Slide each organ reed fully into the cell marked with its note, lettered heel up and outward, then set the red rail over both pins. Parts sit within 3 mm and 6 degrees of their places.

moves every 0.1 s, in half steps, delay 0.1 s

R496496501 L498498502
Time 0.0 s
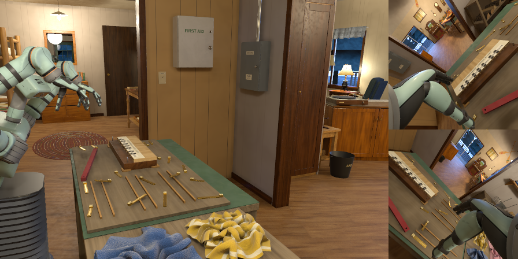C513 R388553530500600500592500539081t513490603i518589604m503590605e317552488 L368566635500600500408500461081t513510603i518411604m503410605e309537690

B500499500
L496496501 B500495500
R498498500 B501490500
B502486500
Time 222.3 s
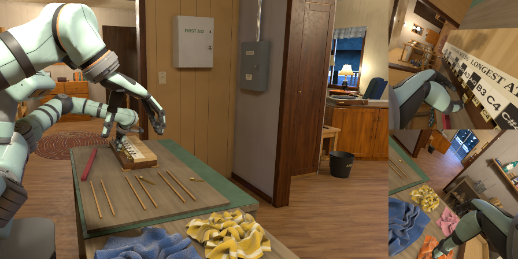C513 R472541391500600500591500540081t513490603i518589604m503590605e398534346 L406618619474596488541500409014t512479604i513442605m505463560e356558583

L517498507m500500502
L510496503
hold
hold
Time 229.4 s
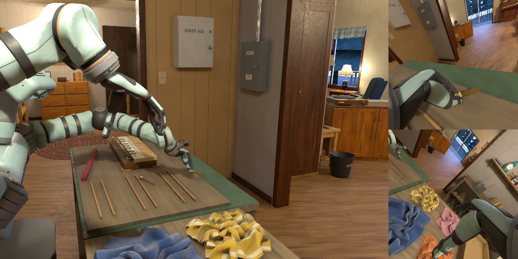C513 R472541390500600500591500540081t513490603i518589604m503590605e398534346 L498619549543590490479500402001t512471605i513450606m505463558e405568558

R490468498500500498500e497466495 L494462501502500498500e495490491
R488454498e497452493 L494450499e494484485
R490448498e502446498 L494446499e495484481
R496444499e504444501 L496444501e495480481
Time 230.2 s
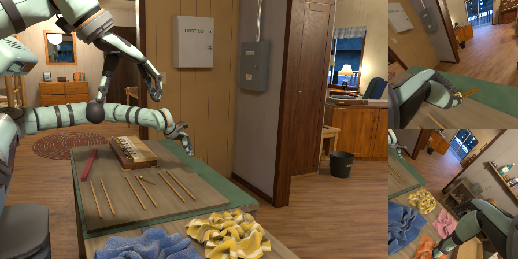C513 R471523390500600500591500540081t513490603i518589604m503590605e396516345 L497600549543590491479501402001t512471605i513450606m505463558e402559553

R498456502e502452498 L496456499e498474475
R498458502e500452498 L498458502e498476475
R498458502e500452500 L498460502e498476473
R500456502e502452500 L498460502e498476473
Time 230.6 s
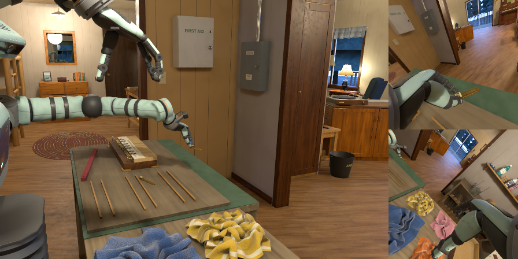C513 R471513390500600500591500540081t513490603i518589604m503590605e396502344 L497590549544590491479501402001t512471605i513450606m505463558e400552547

R500456502e502452502 L498458500500500500500e498478471
R500460502e502454502 L498462502e500482472
R499468504500500500500e502458500 L496472501e500486472
R499478504e505468497 L498482502500500500500e500492472
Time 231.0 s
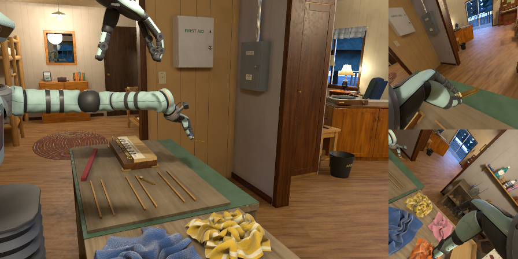C513 R472505390500600500591500540081t513490603i518589604m503590605e395494344 L498583549543590491479501402001t512471605i513450606m505463558e400548543

R498492502500500500500e505486497 L498494502e503504478
R498498502e504498501
Re504502503
hold
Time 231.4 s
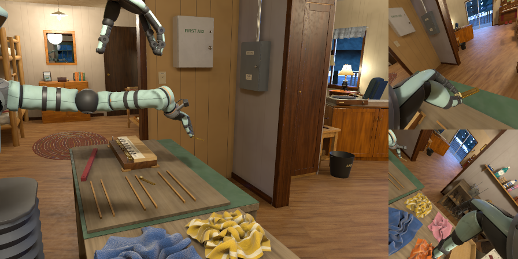C513 R472504390500600500591500540081t513490603i518589604m503590605e396490343 L498581549543590491479500402001t512471605i513450606m505463558e399548540

hold
L469506503500490500500
L443522505500478500500
L420536510498470500500
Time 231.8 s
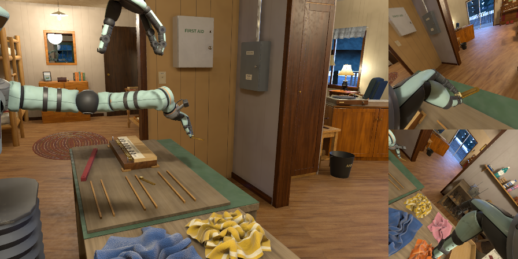C513 R472503390500600500591500540081t513490603i518589604m503590605e396491343 L496582549543590492482501402001t512471605i513450606m505463558e398550542

L403548511498464500500
L397552513500460500500
L398554509500460502500e455590505
L400550505500462502500e452642454
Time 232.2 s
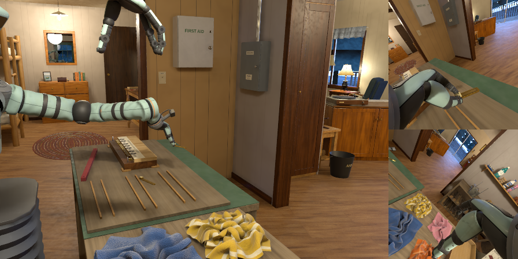C513 R472503391500600500591500540081t513490603i518589604m503590605e396491343 L477592551544590503507500400001t512471605i513450606m505463557e388562551

L403548509500462500500e450658415
L413546515502464502500e457622412
L429536511502470502500e468576432
L457520506502482502500e482536461
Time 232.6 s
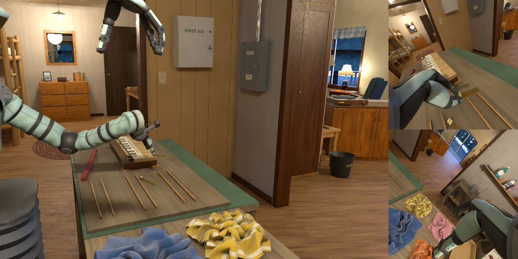C513 R472503390500600500591500540081t513490603i518589604m503590605e396491343 L457603554542590514533499406001t512471605i513450606m505463557e378591538

Le494510485
hold
L498498502
hold
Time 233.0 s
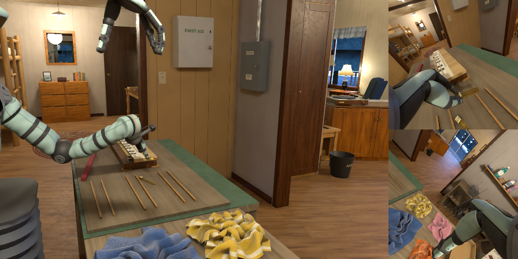C513 R472503390500600500591500540081t513490603i518589604m503590605e396490343 L451606555540590518540500409001t512471605i513450606m505463557e375596533

hold
B500503500
B500515500
B500531500
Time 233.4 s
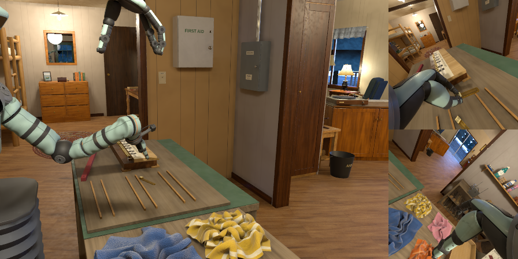C513 R472503390500600500591500540081t513490603i518589604m503590605e396490344 L451606555539590518541501409001t512471605i513450606m505463557e375596533

B500543501
B500548501
B500544501
B500532501
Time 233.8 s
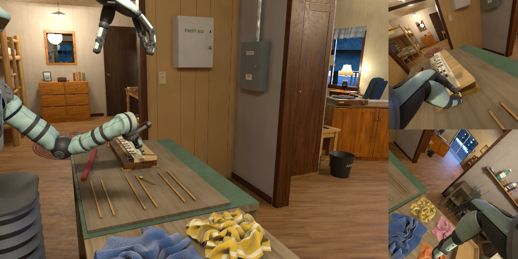C513 R465503407500600500591500541081t513490603i518589604m503590605e389490360 L444606571540590518541500409001t512471605i513450606m505463557e367596549

B500516501
hold
hold
hold
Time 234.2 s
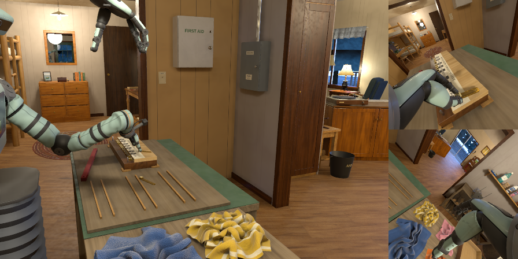C513 R461503416500600500591500541081t513490603i518589604m503590605e386491367 L440606580540590518541500409001t512471605i513450606m505463557e365596556

hold
L492500513
hold
hold
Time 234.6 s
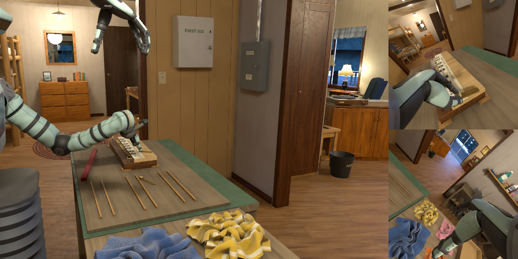C513 R462503415500600500591500541081t513490603i518589604m503590605e386490367 L440606579539590518541500409001t512471605i513450606m505463557e364596557

hold
hold
L473494502e486518486
L444492510498500502500e468536471
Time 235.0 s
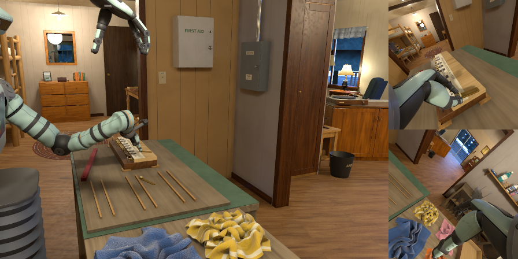C513 R462503414500600500591500541081t513490603i518589604m503590605e386490367 L441606578539590518541501409001t512471605i513450606m505463557e364596557

L421496514497500504500e455546463
L408502516499500506500e446548457
L409518514499500506500e439546460
L417534512e433538476
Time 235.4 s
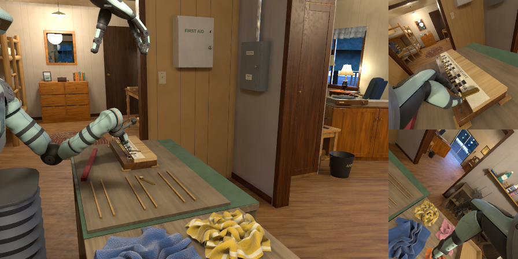C513 R462503415500600500591500541081t513490603i518589604m503590605e386490367 L425606581538591516540500408001t512471605i513450606m505463557e355605549

L438544509499500504500
L459546506
L475536504
L488522502
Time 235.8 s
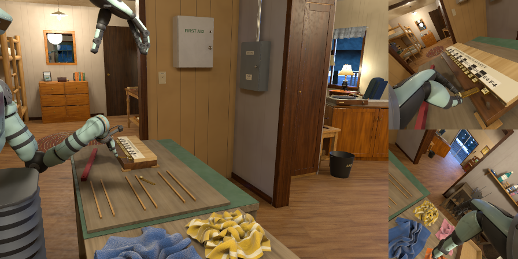C513 R462503414500600500591500541081t513490603i518589604m503590605e386490367 L412615582536592516540500408001t512471605i513450606m505463557e341612546

L494508501
hold
L498498500
hold
